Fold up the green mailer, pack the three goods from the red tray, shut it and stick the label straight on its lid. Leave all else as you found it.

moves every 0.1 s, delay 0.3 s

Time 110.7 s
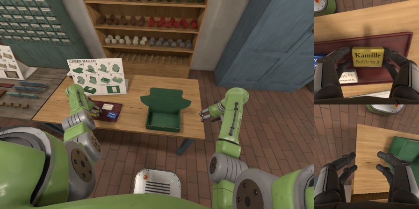C556 R578665328487599510401487493050t518467646i518533647m482533647r482467647e558615251 L375698357500600500404500527080t518548646i518452646m482450646r482550646e416616295

Li500501500m500505500r500500501
Lm500505500r500500501
Lt500494501i500505500r500494500
Lt500490500i500511499m500509499r500487499
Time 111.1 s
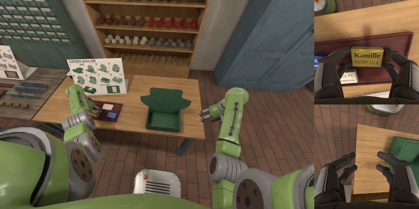C556 R578665328487599510401487493050t518467646i518533647m482533647r482467647e558615251 L375699357500600500404500527079t518552646i518457646m482457646r482546647e416617295

Lt500487500i500515499m500514499r500483499
Lr500483499
Lt500492500
Li500514498r500484498
Lm500514498
L501496499
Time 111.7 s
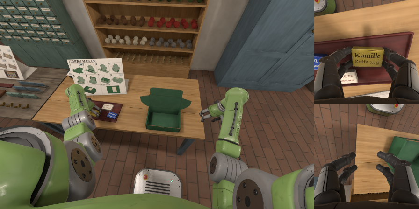C556 R578665328487599510401487493050t518467646i518533647m482533647r482467647e558615251 L375699357500600500404500527070t518545647i518459647m482459647r482545647e417617294

L501483499
L502469499
L506459498
L513456497e509499494
L525460495
L538469494500499500500
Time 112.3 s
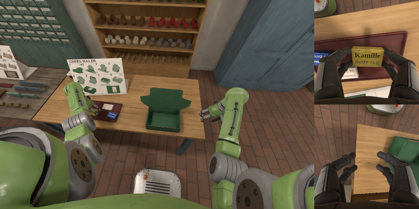C556 R578665328487599510401488493050t518467646i518533647m482533647r482467647e558615251 L375692357500600500404500527070t518546647i518459646m482459646r482545647e418616293

L551480492499498499500
L560489490499497499500
L565496490499497499500
L567499490499497499500
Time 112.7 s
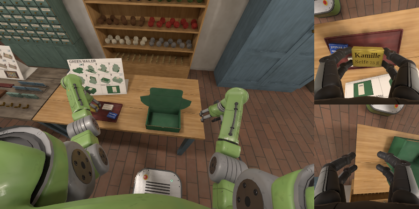C556 R578665328487599510401488493050t518467646i518533647m482533647r482467647e558615251 L385676356499600501404499527070t518546647i518459646m482459646r482545647e425618288

L568500489500497499500
L568500489500497499500
L568500489499497499500
L567500490499497499500
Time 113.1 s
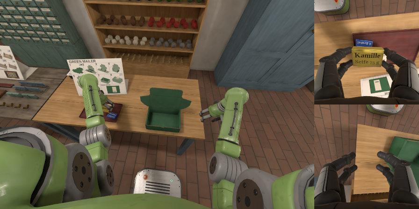C556 R578665328487599510401487493050t518467646i518533647m482533647r482467647e558615251 L412673352499600501403499523070t518546647i518459646m482459646r482545647e438621279

L567500490500497499500
L568500490500498499500
L568500491499498499500
L568500492499498499500e518498502
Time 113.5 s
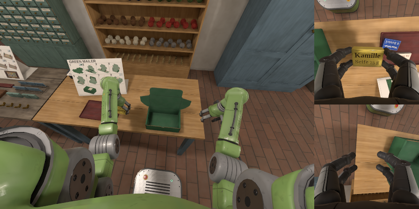C556 R578665328487599510401487493050t518467646i518533647m482533647r482467647e558615251 L441673348499600501402499518070t518546647i518459646m482459646r482545647e448622271

L568500493500498499500e519498504
L568501493500498499500e520497507
L566502494500498499500e522495509
L561505493500498499500e522496510
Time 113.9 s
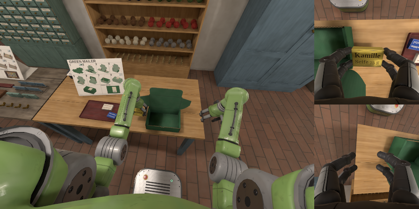C556 R578665328487599510401487493050t518467646i518533647m482533647r482467647e558615251 L470673345499600500401499515070t518546647i518459646m482459646r482545647e456621269

L551511494e520500509
L541519495500499499500
L527527496
L515532498
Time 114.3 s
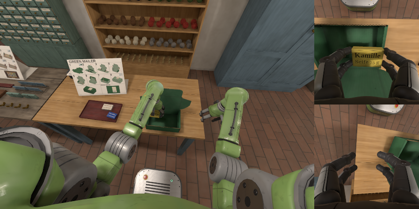C556 R578665328487599510401487493050t518467646i518533647m482533647r482467647e557615251 L497674342499600500401499512070t518546647i518459646m482459646r482545647e465619272

L506534498
L502533498
L500528499
L499522499t500494500i500510499m500510499r500488499
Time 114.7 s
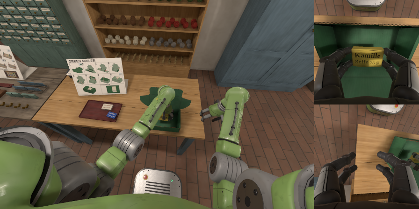C556 R578664328487599510401487493050t518467646i518533647m482533647r482467647e557614251 L510684341499600500401499511070t518546647i518459646m482459646r482545647e471621275

L499512500t500498500i500504500m500503500r500496500
Lt500501500i500499500m500499500r500501500
Lt500501500i500499500m500499500r500501500
Lt500502500i500498500m500498500r500502500
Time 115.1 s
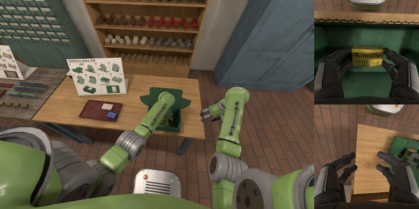C556 R578664328487599510401487493050t518467646i518533647m482533647r482467647e557614251 L511697341499600500401499511070t518546647i518459646m482459646r482545647e471625275

Lt500502500i500498500m500498500r500502500
L500499499t500505500i500494500m500494500r500505500
Lt500503500i500493500m500493500r500503500
Lt500501500i500494500
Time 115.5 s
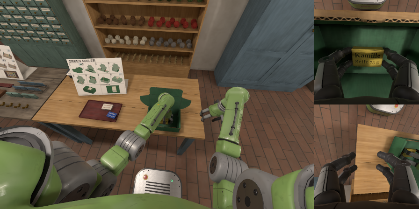C556 R578664328487599510401487493050t518467646i518533647m482533647r482467647e557614251 L511698341499600500401499511074t518548647i518457647m482457646r482547647e471625275

hold
hold
hold
hold
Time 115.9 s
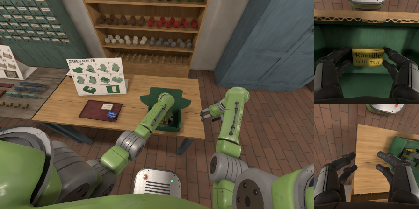C556 R578664328487599510401487493050t518467646i518533647m482533647r482467647e557614251 L511698341499600500401499511084t518551647i518452647m482451647r482551647e471625275

hold
L498500499
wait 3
L499478500
L498458500
L493452500
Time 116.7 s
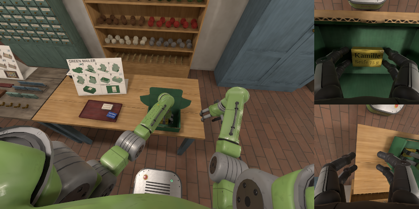C556 R578664328487599510401487493050t518467646i518533647m482533647r482467647e557614251 L511698341499600500401499511085t518551647i518450647m482450647r482551647e471625275

L486457500500499500500t500495500i500503500m500503500r500497500
L473465502499496500500t500489500i500508500m500509500r500492500
L459475503499493500500t500487500i500512500m500512500r500488500
L447486504499490500500t500492500i500511500m500511500r500489500
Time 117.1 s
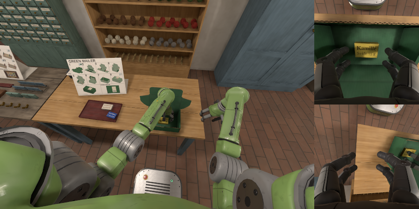C556 R578664328487599510401487493050t518467646i518533647m482533647r482467647e557614251 L510687341500600501401500511085t518551647i518450647m482450647r482551647e470621274

L438493505500487501500i500505500m500505500r500495500
L434497505500485501500i500502500m500502500r500498500
L433499505500483501500t500495499i500507499m500507499r500493499
L435500505500481501500t500498500i500502500m500502500r500498500
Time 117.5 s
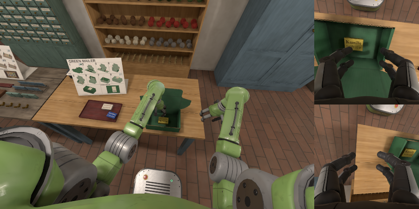C556 R578664328486599510401487493050t518467646i518533647m482533647r482467647e557614251 L497674342500600501400500504065t518539647i518459647m482459647r482542647e463618271

L438500505500478501500
L444499506500475501500t500502500
L449500506500471501500t500501500
L453500507500468501500m500499500
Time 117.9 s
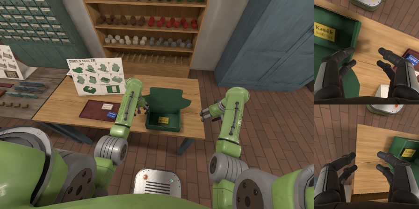C556 R578664328487599510401487493050t518467646i518533647m482533647r482467647e558614251 L466673345500600500403500477053t518535646i518465646m482466646r482535646e455618269

L456499507500467501500
L457499506500467501500
L458501506500469501500
L459506506499474501500
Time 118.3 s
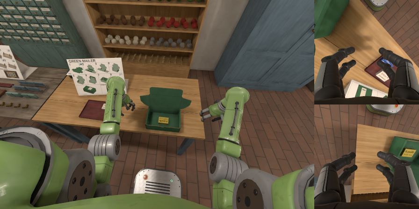C556 R578664328487599510401487493050t518467646i518533647m482533647r482467647e558614251 L443673348500600500421500439056t518536647i518464647m482464646r482536647e449616271

L461511506498480502500
L464519506496487503500
L469522506495494503500
L481514503
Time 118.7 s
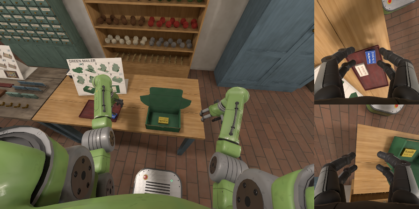C556 R578664328487599510401487493050t518467646i518533647m482533647r482467647e558614251 L425674351500600498456499410056t518537647i518464647m482464646r482536647e443614277

L494504500
L501500498500501501500
L502499498
hold
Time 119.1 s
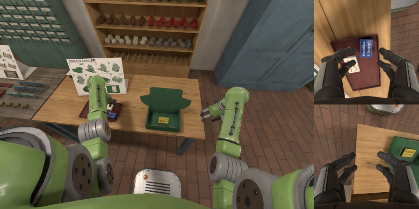C556 R578664328487599510401487493050t518467646i518533647m482533647r482467647e558614251 L412682353498600492468492406056t518537647i518464647m482464646r482536647e437614285

hold
hold
hold
L501500500
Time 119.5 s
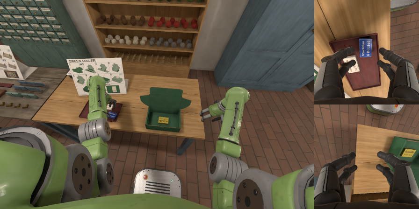C556 R578664328487599510401487493050t518467646i518533647m482533647r482467647e558615251 L412682353497600492468491406056t518537647i518464647m482464646r482536647e437614285

hold
hold
hold
L499514499504500499500t500498500i500503500m500503500r500497500e499503496
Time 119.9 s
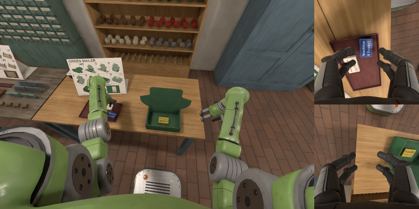C556 R578664328487599510401487493050t518467646i518533647m482533647r482467647e558614251 L412682353497600492468491406056t518537647i518464647m482464646r482536647e437614285

L497529499507500498500t500494499i500508499m500508499r500492499
L497531498506500498500t500498500i500502500m500502500r500498500
L498524499504500499500i500499500m500499500r500501500
L500519499
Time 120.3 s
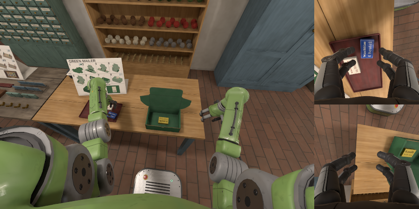C556 R578664328487599510401487493050t518467646i518533647m482533647r482467647e558615251 L412685354497600494468493406056t518536647i518464647m482464646r482536647e437615284

L500515499t500501500i500498500
L500508499r500501500
L500502499
hold
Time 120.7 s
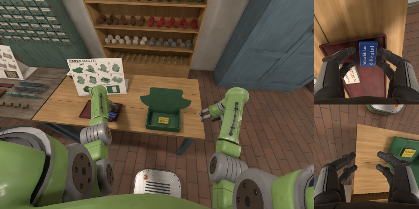C556 R578664328487599510401487493050t518467646i518533647m482533647r482467647e558615251 L411697354499600500468499405051t518534647i518467646m482466646r482534646e437620282

Lt500497500i500503500m500502500r500497500
Lt500495500i500505500m500505500r500495500
Lt500495500
Lt500495500i500505500m500505500r500495500
Lt500495500i500505500m500504500r500495500
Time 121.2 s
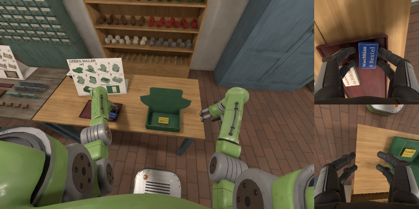C556 R578664328487599510401487493050t518467646i518533647m482533647r482467647e558615251 L411699354499600500468500405050t518533647i518467646m482467646r482533646e437620283

Lt500499500i500501500m500501500r500499500
Lt500496499i500507499m500506499r500494499
Lt500492498i500512497m500512497r500489497
Lt500490497i500514496m500514496r500486496
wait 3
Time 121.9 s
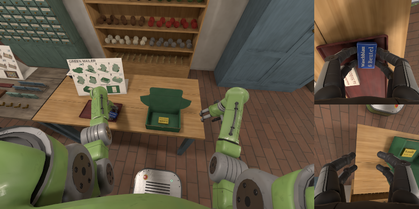C556 R578664328487599510401487493050t518467646i518533647m482533647r482467647e558615251 L411699354499600500468500405041t518528647i518471647m482471646r482529647e437620282

Lm500512497
L501498498
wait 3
L500484499
L500469499
L505459498
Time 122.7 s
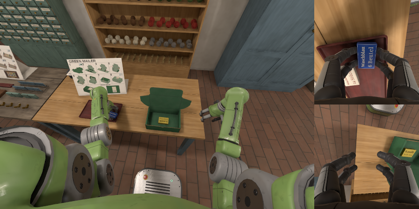C556 R578664328487599510401487493050t518467646i518533647m482533647r482467647e558615251 L411699354499600500468500405040t518528646i518472646m482472646r482528646e437620282

L511456497500501499500
L521460496500506499500
L530468494499512500500
L539480492499520500500
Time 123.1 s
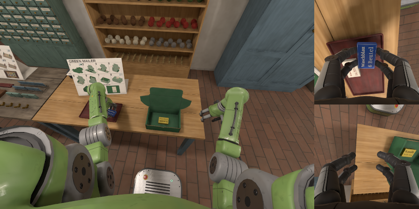C556 R578664328487599510401487493050t518467646i518533647m482533647r482467647e558615251 L412688353499600500468500405040t518528646i518472646m482472646r482528646e438617280

L545490491499526500500
L548496491499531500500
L550498491499533499500
L551500490500533499500
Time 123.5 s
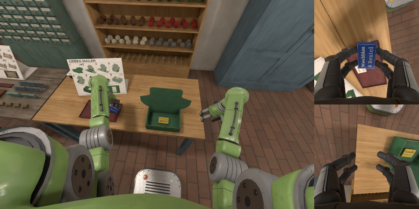C556 R578664328487599510401487493050t518467646i518533647m482533647r482467647e558615251 L421675352499600501456500410040t518528646i518472646m482472646r482528646e443613276

L551500490500532499500
L553500491499529499500
L556499493499526499500
L561499494500522499500
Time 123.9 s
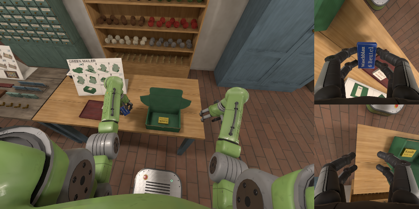C556 R578664328487599510401487493050t518467646i518533647m482533647r482467647e558615251 L442673348499600500421499439040t518528646i518472646m482472646r482528646e450615270

L564500494500518499500
L565500494500517499500
L565501495500516499500
Re500499501 L559505495500513499500e522503511
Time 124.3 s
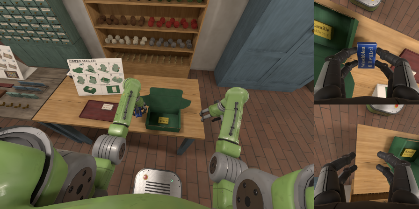C556 R578664328487599510401487493050t518467646i518533647m482533647r482467647e558615251 L470673345499600500402499481040t518528646i518472646m482472646r482528646e456615269

L551510495500510499500
L538519496500506499500
L526525497500503499500
L514530498
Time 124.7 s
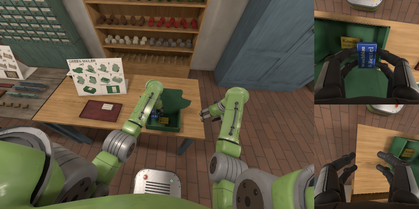C556 R578664328487599510401487493050t518467646i518533647m482533647r482467647e557614251 L497674343499600500400499505040t518528646i518472646m482472646r482528646e465615273

L506530499501500499500t500494498i500510498m500509498r500491498
L501527499t500498499i500503499m500503499r500497499
L499521499t500501500i500499500m500499500r500501500
L498511499t500501500i500499500m500499500r500501500
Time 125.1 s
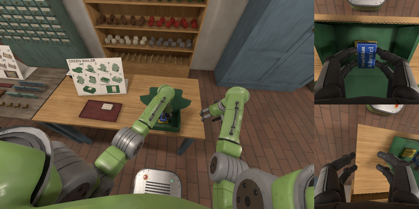C556 R578664328487599510401487493050t518467646i518533647m482533647r482467647e557614251 L510684342499600500401499511040t518528646i518472646m482472646r482528646e471617275

L498503499t500502500i500498500m500498500r500501500
L499500499t500502500i500498500m500498500r500502500
Lt500502500i500497500m500498500r500503500
Lt500502500i500498500r500502500
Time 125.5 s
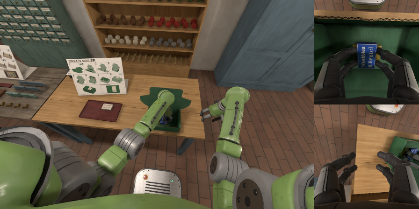C556 R578664328487599510401487493050t518467646i518533647m482533647r482467647e557614251 L511693342500600500401500511043t518530646i518470646m482470646r482530646e471621276

hold
Lm500499500r500501500
hold
hold
L498500499
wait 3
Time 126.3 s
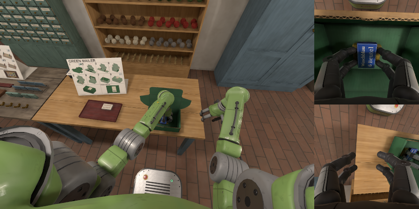C556 R578664328487599510401487493050t518467646i518533647m482533647r482467647e557614251 L511693342500600500401500511049t518533646i518468646m482468646r482533646e471621276

L499479500
L496461500
L488457500
L479463500t500503500i500497500m500496500r500503500
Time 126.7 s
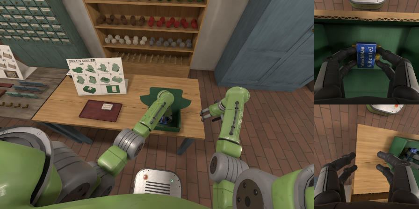C556 R578664328487599510401487493050t518467646i518533647m482533647r482467647e557614251 L510694342500600500401500511049t518533646i518468646m482468646r482533646e471621275

L465472502t500509500i500491500m500491500r500509500
L453482504t500514500i500486500m500486500r500514500
L443491504t500516500i500483500m500483500r500517500
L438496504t500515500i500484500m500484500r500516500
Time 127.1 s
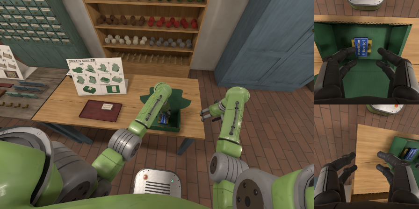C556 R578664328487599510401487493050t518467646i518533647m482533647r482467647e557614251 L506677342500600501401500511050t518533646i518467646m482467646r482533646e468616274

L436499504m500490500r500510500
L435500504
L436500507500501501500
L438499512
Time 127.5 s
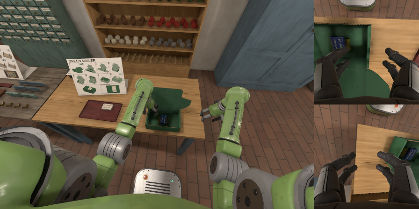C556 R578664328487599510401487493050t518467646i518533647m482533647r482467647e558614251 L480672344501600501401501511091t518554647i518447647m482447646r482553647e460615270

L439499518
L440500522
L440500525
L440499526
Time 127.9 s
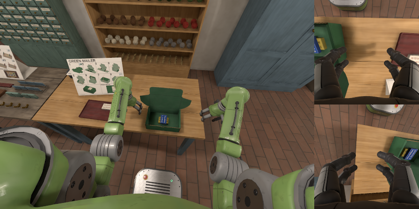C556 R578663328487599510401487493050t518467646i518533647m482533647r482467647e558614252 L455673348501600500401501512096t518556646i518444647m482445646r482555647e452616271

L442499526
L443501525
L448505523501501501500
L454510521
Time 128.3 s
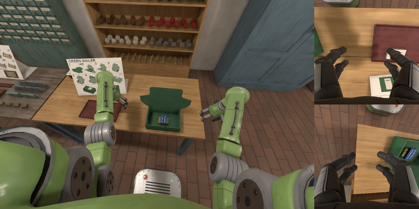C556 R578664328487599510401487493050t518467646i518533647m482533647r482467647e558614251 L426673359501600500401501512096t518556646i518444647m482445646r482555647e443614282

L462518518
L469521514
L483514508
hold
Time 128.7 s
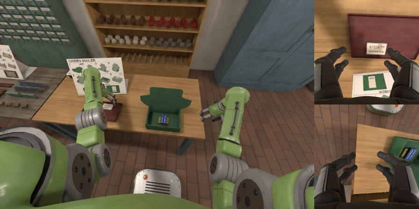C556 R578663328487599510401487493050t518467646i518533647m482533647r482467647e558614251 L405677369501600500401501513096t518556646i518444647m482445646r482556647e432610295

L501499499
hold
hold
hold
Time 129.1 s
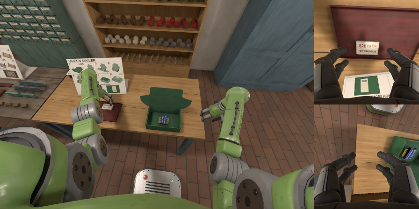C556 R578663328487599510401487493050t518467646i518533647m482533647r482467647e558614251 L398682372501600500401501513096t518556646i518444647m482445646r482556647e427609300

L501499500
L502499501
L502499500
hold
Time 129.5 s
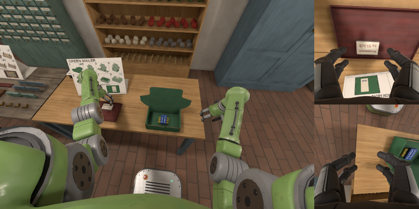C556 R578663328487599510401487493050t518467646i518533647m482533647r482467647e558614251 L398682372500600500401500513096t518556646i518444647m482445646r482556647e427609300

hold
Re500495501 L500512499e499496504
L499526499500501500500
L499529499
